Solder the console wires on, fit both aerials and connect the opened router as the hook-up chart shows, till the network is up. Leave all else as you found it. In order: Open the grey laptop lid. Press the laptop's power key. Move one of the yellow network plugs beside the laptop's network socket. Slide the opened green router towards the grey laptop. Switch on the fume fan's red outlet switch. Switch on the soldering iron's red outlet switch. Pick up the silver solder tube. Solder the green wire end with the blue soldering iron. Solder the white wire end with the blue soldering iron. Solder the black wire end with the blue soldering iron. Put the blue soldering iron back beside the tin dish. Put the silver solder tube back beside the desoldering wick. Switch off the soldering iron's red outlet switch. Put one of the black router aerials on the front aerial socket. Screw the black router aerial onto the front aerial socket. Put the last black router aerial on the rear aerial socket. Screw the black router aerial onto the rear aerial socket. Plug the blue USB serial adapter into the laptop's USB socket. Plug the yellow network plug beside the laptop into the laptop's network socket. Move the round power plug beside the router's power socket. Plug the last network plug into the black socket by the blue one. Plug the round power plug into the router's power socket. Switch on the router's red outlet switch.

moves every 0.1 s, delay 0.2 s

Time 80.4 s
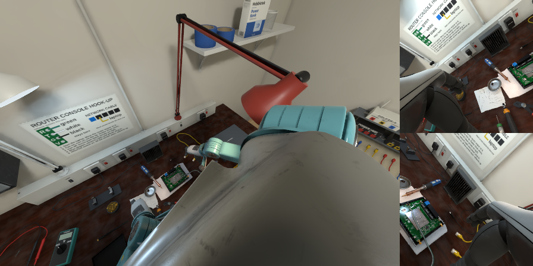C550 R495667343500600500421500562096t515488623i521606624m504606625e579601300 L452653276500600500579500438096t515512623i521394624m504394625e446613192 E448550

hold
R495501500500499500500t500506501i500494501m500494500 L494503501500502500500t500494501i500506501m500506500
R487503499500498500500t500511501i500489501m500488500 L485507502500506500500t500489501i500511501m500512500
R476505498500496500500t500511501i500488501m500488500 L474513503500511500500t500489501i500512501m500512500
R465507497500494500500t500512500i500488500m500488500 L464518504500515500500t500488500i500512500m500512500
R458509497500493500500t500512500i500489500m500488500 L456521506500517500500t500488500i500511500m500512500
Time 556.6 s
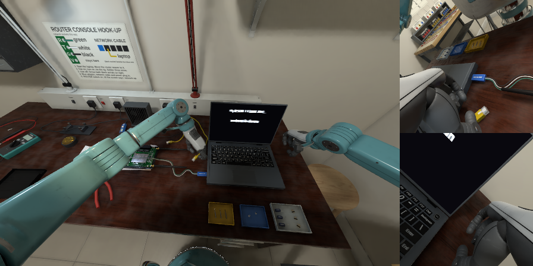C547 R592618333500600500506500600010t517526607i517568608m506535576e625562244 L493624330501600499423501564013t518473606i518434608m506456574e436574292 E503547

hold
hold
hold
hold
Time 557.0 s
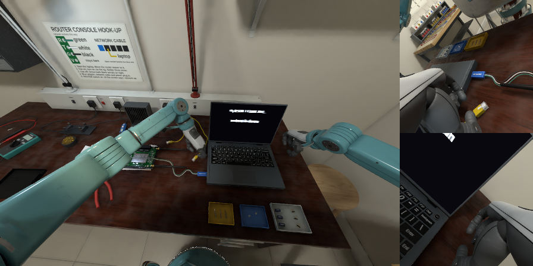C547 R592618333500600500505500600010t517526607i517568608m506535576e625562244 L493624330500600500423500564013t518473606i518434608m506456574e436574292 E503547

hold
hold
hold
hold
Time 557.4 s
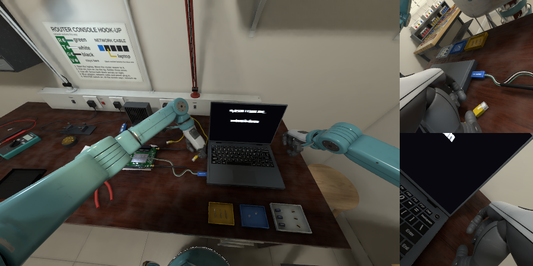C547 R592618333500600500506500600010t517526607i517568608m506535576e625562244 L493624330500600500423500564013t518473606i518434608m506456574e436574292 E503547

hold
hold
hold
hold
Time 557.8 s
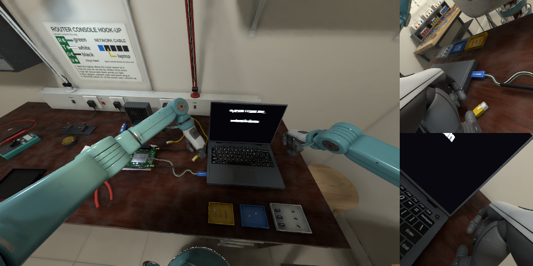C547 R592618333500600500506500600010t517526607i517568608m506535576e625562244 L493624330500600500423500564013t518473606i518434608m506456574e436574292 E503547

hold
hold
hold
hold
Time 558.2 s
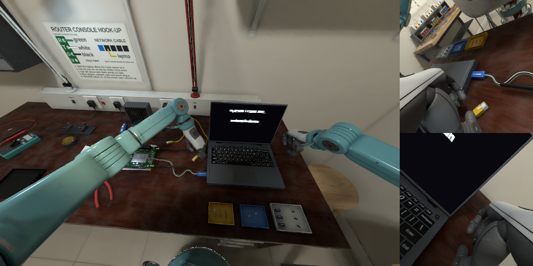C547 R592618333500600500506500600010t517526607i517568608m506535576e625562244 L493624330500600500423500564013t518473606i518434608m506456574e436574292 E503547

hold
hold
hold
hold
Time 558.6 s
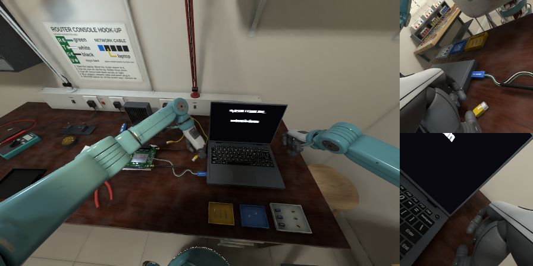C547 R592618333500600500506500600010t517526607i517568608m506535576e625562244 L493624330500600500423500564013t518473606i518434608m506456574e436574292 E503547

hold
hold
hold
hold
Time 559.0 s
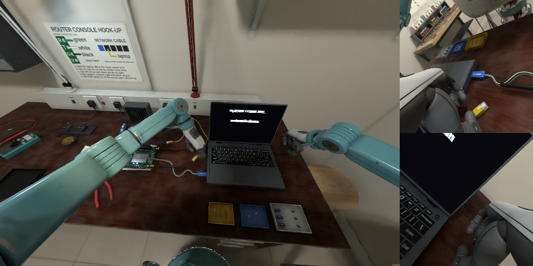C547 R592618333500600500506500600010t517526607i517568608m506535576e625562244 L493624330500600500423500564013t518473606i518434608m506456574e436574292 E503547

hold
hold
hold
hold
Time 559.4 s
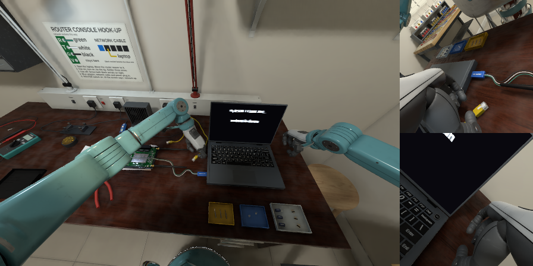C547 R592618333500600500506500600010t517526607i517568608m506535576e625562244 L493624330500600500423500564013t518473606i518434608m506456574e436574292 E503547

hold
hold
hold
hold
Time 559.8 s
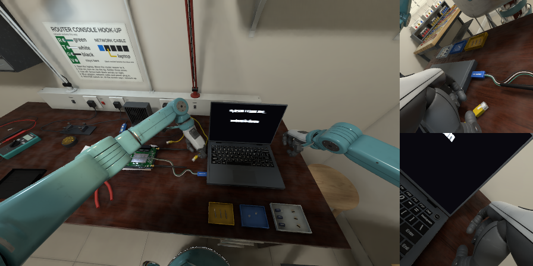C547 R592618333500600500506500600010t517526607i517568608m506535576e625562244 L493624330500600500423500564013t518473606i518434608m506456574e436574292 E503547

hold
hold
hold
hold
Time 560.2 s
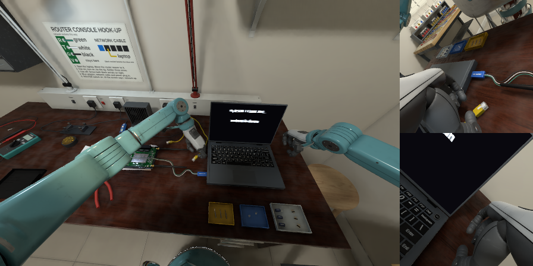C547 R592618333500600500506500600010t517526607i517568608m506535576e625562244 L493624330500600500423500564013t518473606i518434608m506456574e436574292 E503547

hold
hold
hold
hold
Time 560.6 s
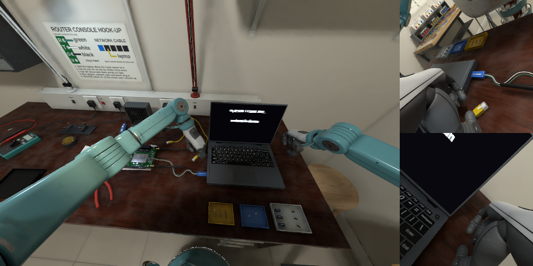C547 R592618333500600500506500600010t517526607i517568608m506535576e625562244 L493624330500600500423500564013t518473606i518434608m506456574e436574292 E503547

hold
hold
hold
hold
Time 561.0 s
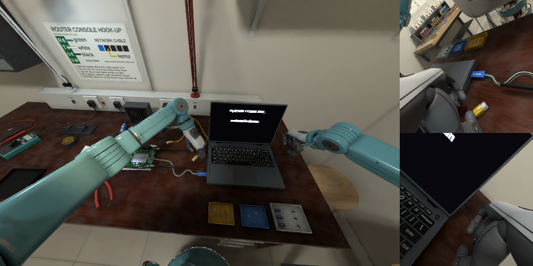C547 R592618333500600500506500600010t517526607i517568608m506535576e625562244 L493624330500600500423500564013t518473606i518434608m506456574e436574292 E503547

hold
hold
hold
hold
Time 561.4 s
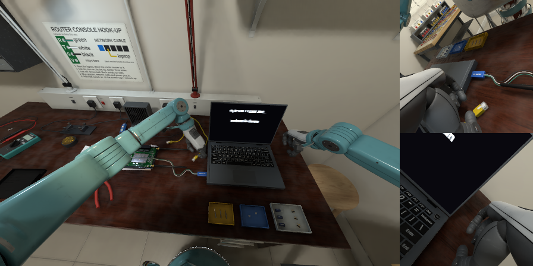C547 R592618333500600500506500600010t517526607i517568608m506535576e625562244 L493624330500600500423500564013t518473606i518434608m506456574e436574292 E503547

hold
hold
hold
hold
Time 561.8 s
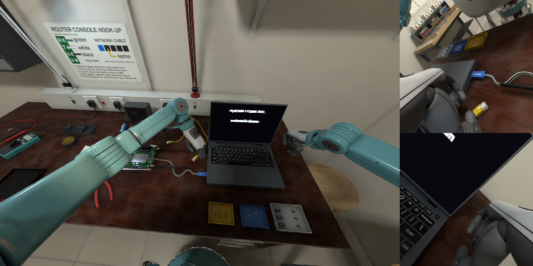C547 R592618333500600500506500600010t517526607i517568608m506535576e625562244 L493624330500600500423500564013t518473606i518434608m506456574e436574292 E503547

hold
hold
hold
hold
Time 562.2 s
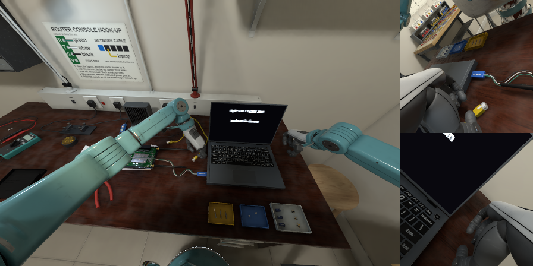C547 R592618333500600500506500600010t517526607i517568608m506535576e625562244 L493624330500600500423500564013t518473606i518434608m506456574e436574292 E503547

hold
hold
hold
hold
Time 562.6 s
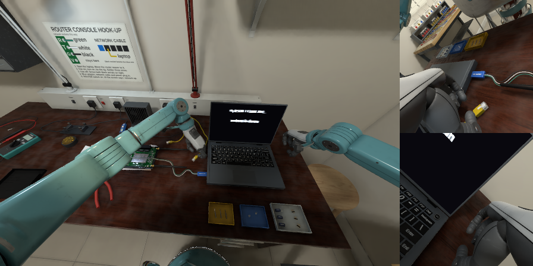C547 R592618333500600500506500600010t517526607i517568608m506535576e625562244 L493624330500600500423500564013t518473606i518434608m506456574e436574292 E503547

hold
hold
hold
hold
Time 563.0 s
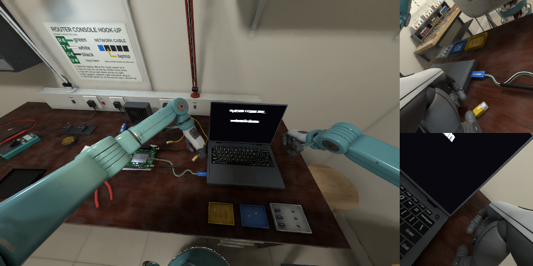C547 R592618333500600500506500600010t517526607i517568608m506535576e625562244 L493624330500600500423500564013t518473606i518434608m506456574e436574292 E503547

hold
hold
hold
hold
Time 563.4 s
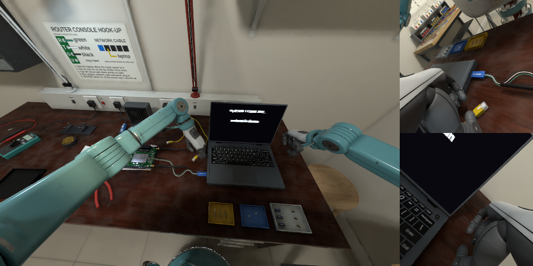C547 R592618333500600500506500600010t517526607i517568608m506535576e625562244 L493624330500600500423500564013t518473606i518434608m506456574e436574292 E503547

hold
hold
hold
L500507500
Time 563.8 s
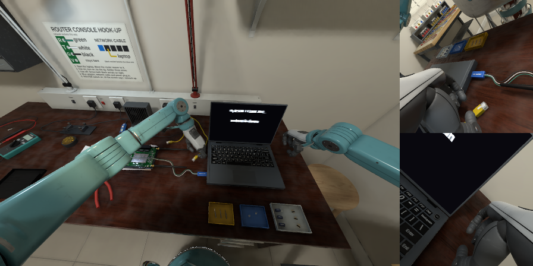C547 R592618333500600500506500600010t517526607i517568608m506535576e625562244 L493624330500600500423500564013t518473606i518434608m506456574e436574292 E503547

L500515501
L501518501
L501516501501499501500
L500512500
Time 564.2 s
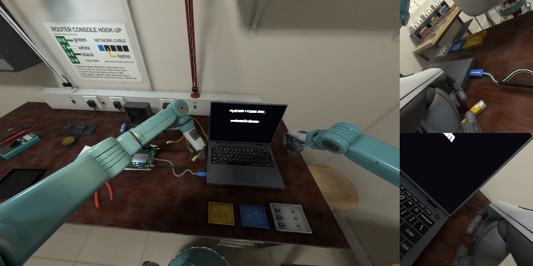C547 R592618333500600500506500600010t517526607i517568608m506535576e625562244 L493628330500600500423500564013t518473606i518434608m506456574e437575292 E503547

L500509500500500500500
L500505500
hold
Li499499501
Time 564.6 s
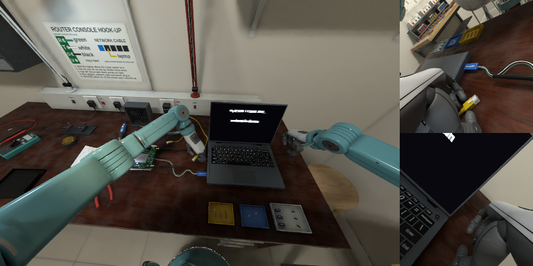C547 R592618333500600500506500600010t517526607i517568608m506535576e625562244 L493632330500600500423500563012t518473606i518434607m506456574e439576291 E503547

hold
hold
Li499498501
hold
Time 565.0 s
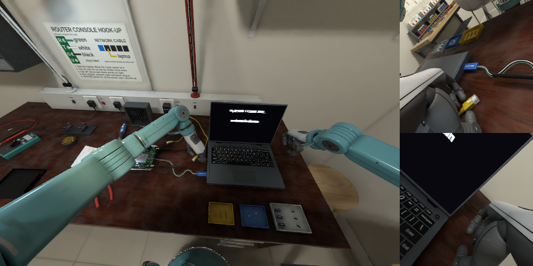C547 R592618333500600500506500600010t517526607i517568608m506535576e625562244 L493632331500600500423500564012t518473606i518434607m506457574e439576291 E503547

Lt500498500i500501501
Lt500495500i500504501
hold
Li500504500
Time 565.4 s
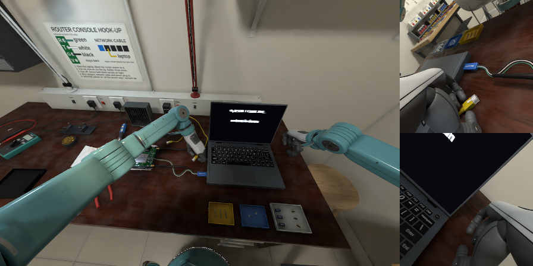C547 R592618333500600500506500600010t517526607i517568608m506535576e625562244 L493632331500600500423500564012t518472606i518434607m506457574e439576291 E503547

Lt500498500i500504500
Li500504500
Lt500498500i500504501
Lt500497500i500504501
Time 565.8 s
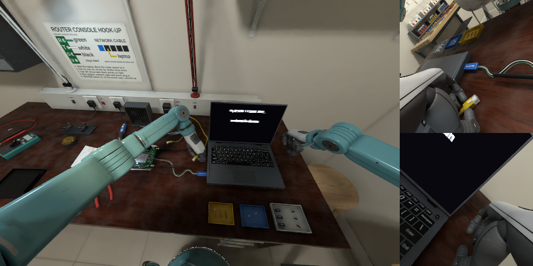C547 R592618333500600500505500600010t517526607i517568608m506535576e625562244 L493632331500600500423500563005t518467606i518439607m506457574e439576291 E503547

Lt500499500i500500501
Lt500499499i500502499m500500499
Lt501496497i501505497m500500497
Lt501493496i501508496
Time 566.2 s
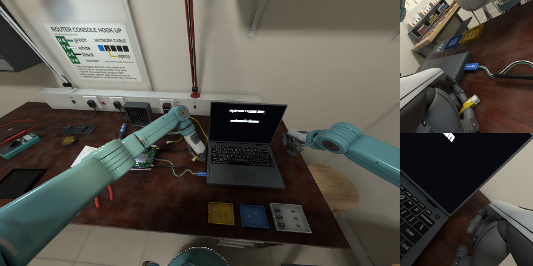C547 R592618333500600500506500600010t517526607i517568608m506535576e625562244 L494632331500600500423500563003t517466607i518441608m506457574e439576291 E503547

R499501500 L499501500m500500497
R497507500 L499497500t501492497m500500497
R493515500 L499492500i502508497m500500497
R491521500 L500484500500499500500m500500497
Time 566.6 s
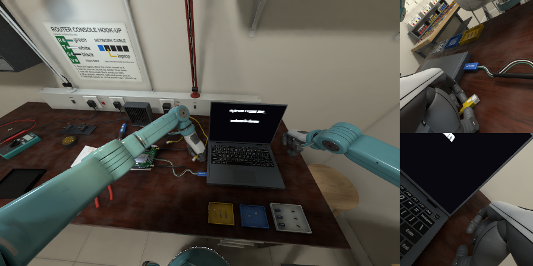C547 R592618333500600500506500600010t517526607i517568608m506535576e625562244 L493632330500600500423500563002t518466606i518441607m506456571e438576291 E503547

R491522499500501499500 L500480501500497500500m500500497
R491521499 L500483501500489500500
R491518499 L500489502500480500500i500508495m500500497
R492512499 L500495503500473500500
